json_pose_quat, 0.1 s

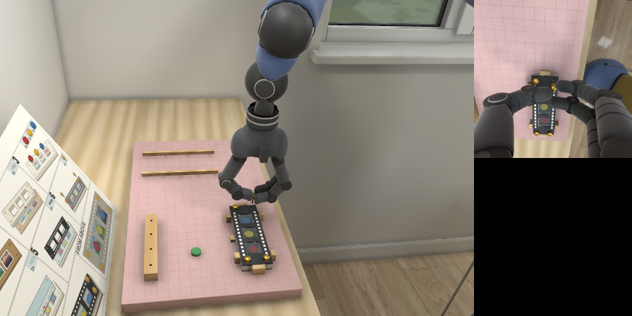R 685 -75 938, 0 0 -100, -97 -24 0, 1, tips 0 -13 158, 15 13 161, -15 7 158. Camera 690 643 1502, 4 -84 -55, -99 -9 6
{"arm": {"position": [0.685, -0.075, 0.938], "rotation": [0.002, -0.786, 0.618, -0.001], "gripper": 0.001, "thumb": [0.000, -0.013, 0.158], "index": [0.015, 0.013, 0.161], "middle": [-0.015, 0.007, 0.158]}}

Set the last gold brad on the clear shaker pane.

{"arm": {"position": [0.686, -0.076, 0.930], "gripper": 0.000, "thumb": [0.000, -0.009, 0.155], "index": [0.015, 0.006, 0.157]}}
